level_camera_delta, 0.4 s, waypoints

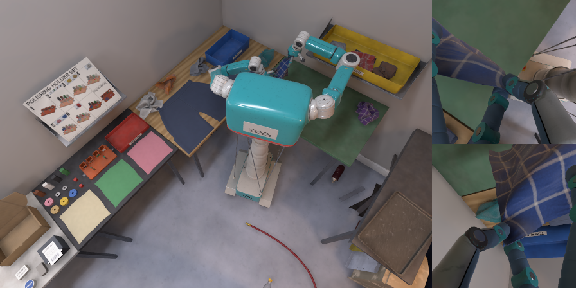R 408 1196 1245, -8 93 37, -95 -18 25, 0, tips 0 -1 123, 75 0 122, 0 6 128, -85 0 118. L 258 1270 1074, 51 86 -5, 53 -37 -76, 0, tips 0 7 125, 75 0 122, 0 -2 126, -75 0 122. Base. Camera 2350, -7 89 45, 100 8 0

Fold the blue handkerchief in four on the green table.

R501514513504520505500t500512493i500500500m500474486r499500500 L497484506493492517500t500483490i500500500m500523487r500500500 B500500500
